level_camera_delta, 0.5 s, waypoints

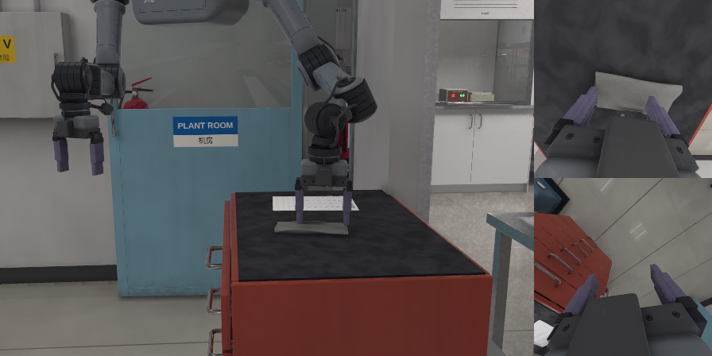R -439 232 1262, 0 100 0, -91 0 41, 94. L 117 318 1128, -1 100 0, -99 -1 10, 88. Camera 1271, 0 20 98, 100 1 0

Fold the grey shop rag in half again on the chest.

R500500500500500500500 L556468493500500504456
